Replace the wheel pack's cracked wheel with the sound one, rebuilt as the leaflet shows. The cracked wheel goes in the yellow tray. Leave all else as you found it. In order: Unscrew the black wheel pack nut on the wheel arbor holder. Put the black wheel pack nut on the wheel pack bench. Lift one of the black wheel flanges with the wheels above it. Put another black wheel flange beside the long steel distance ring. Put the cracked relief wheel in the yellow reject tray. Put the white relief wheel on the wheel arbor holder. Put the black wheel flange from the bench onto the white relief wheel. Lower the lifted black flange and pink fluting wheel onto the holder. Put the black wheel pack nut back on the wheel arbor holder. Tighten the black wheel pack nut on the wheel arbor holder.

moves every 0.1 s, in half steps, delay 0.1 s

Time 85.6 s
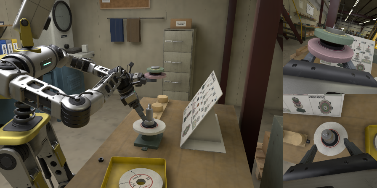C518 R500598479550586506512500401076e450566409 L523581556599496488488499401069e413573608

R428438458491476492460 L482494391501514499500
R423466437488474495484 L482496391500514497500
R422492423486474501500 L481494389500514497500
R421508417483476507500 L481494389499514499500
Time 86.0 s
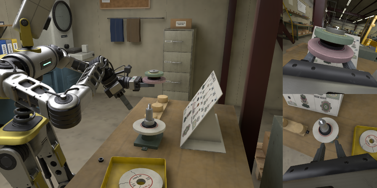C518 R484590467552585509530492405032e443561393 L519582532597496478478500402069e421579601

R421514417482480511500 L481494392499514499500
R421524417485484516500 L481496392500514497500
R423538421489490522500 L481496392500512497500
R434564436492496533500 L481496392499512499500
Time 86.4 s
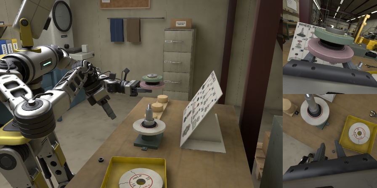C518 R468595449541591505542486411032e429560378 L516582509595496469469500405069e430585590

R448588454494500543500 L481496392499514499500e539516438
R466604475496504547500 L481496395500514497500
R480606490496506544500 L483496402500512497500
R489588498498504533500 L486506426499510499500
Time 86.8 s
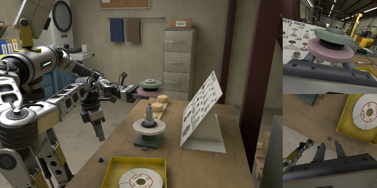C518 R460616443510600501543497410032e425566376 L512582486592496460460500408069e437589576

R493564499498504520500 L489518453499506499500
R496534499498502509500 L494526479
L495524493
R500500500500500500500 L497512500
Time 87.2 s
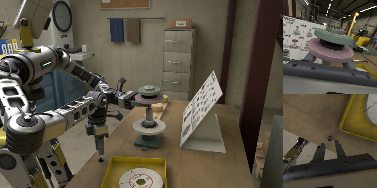C518 R459625442500600500542500409032e426569378 L511588479591496458458500409069e437593571

L497500500
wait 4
R499498501 L499494501
L500494503
hold
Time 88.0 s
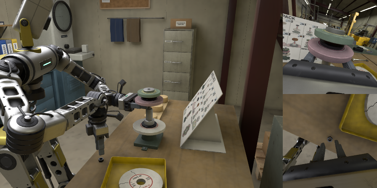C518 R459625443500600500542500409032e426569379 L511589480590496458458500409069e436593571

hold
hold
L499512501
L500528500
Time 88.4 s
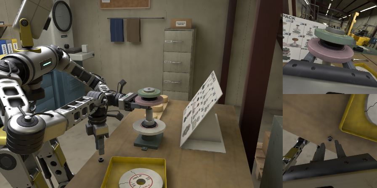C518 R459625443500600500542500409032e426569379 L511590480590496458458500409069e436593571

L499530499
L499518499
L497516500
L499514501
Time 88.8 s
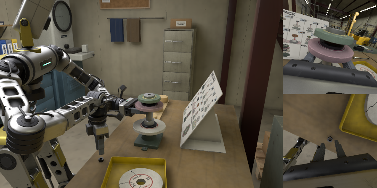C518 R459625443500600500542500409032e426569379 L511597480591496458458500409069e434596570

hold
L499496499
hold
hold
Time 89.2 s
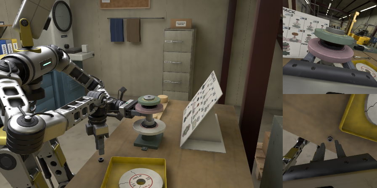C518 R459625443500600500542500409032e426569379 L511598480590496458458500409069e433596570

L500506500
L500520500
L497526500
L497524500
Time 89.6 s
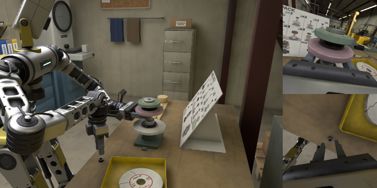C518 R459625443500600500542500409032e426569379 L511602480590496458458500409069e432598569

L499522501
L500522500
L499514499
L497512500500500500517
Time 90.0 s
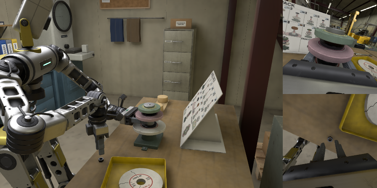C518 R459625443500600500542500409032e426569379 L511608480590496458458500409069e430600568

L497506500
hold
hold
L500498500499500499500
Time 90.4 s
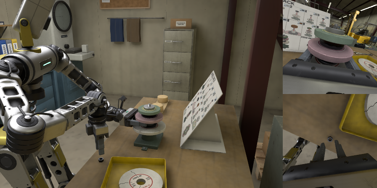C518 R459625443500600500542500409032e426569379 L511609480590496457457500410086e430600567

L501502501
L500506500
L499508501
hold
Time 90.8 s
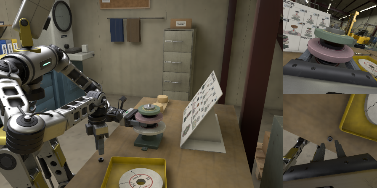C518 R459625443500600500542500409032e426569379 L511609480590495457457500410086e430601567

hold
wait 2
R500500500
L500502500
L501502499
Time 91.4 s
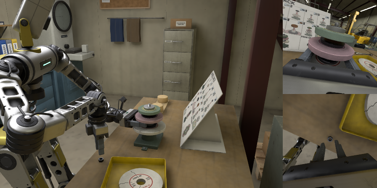C518 R459625443500600500542500409032e426569379 L511610480590495457457500410086e430601567

L501502499
hold
hold
R500504500500510500500 L481500510
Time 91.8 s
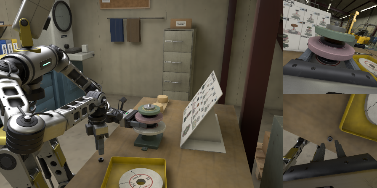C518 R459625443500600500542500409032e426569379 L511610480590495457457500410086e430601567

R500508500500518500500 L457500521
R501512501500526500500 L435500531
R501516501500532500500 L426498538e464498553
R500518500500534500500 L432492552
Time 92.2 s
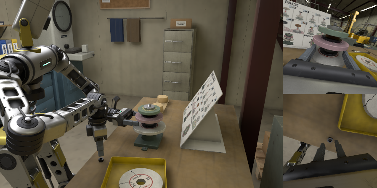C518 R459628443500600500525500403032e425571379 L499610486590496457457500410086e423601576

R500518500500534500500 L450482565
R500520500500532500500 L478470582
R501522501500528500500 L501462592
R500524500500520500500 L513458597
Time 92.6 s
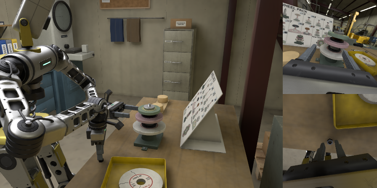C518 R459632443500600500501500400032e424573380 L492604503590496457457500410086e416594592

R500522500500512500500 L514458593
R500512500500506500500 L510466576
R500504500 L508474555
L506486529
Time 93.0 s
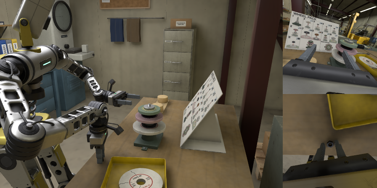C518 R459635443500600500495500400032e424575380 L495597520590496457457500410086e411583604

L502496510
hold
R500500500500500500468
hold
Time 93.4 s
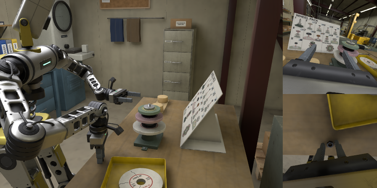C518 R459635443500600500495500400023e424575380 L495596521590496457457500410086e410582605

hold
hold
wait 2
R500472500500496500500
R500442500500494500500
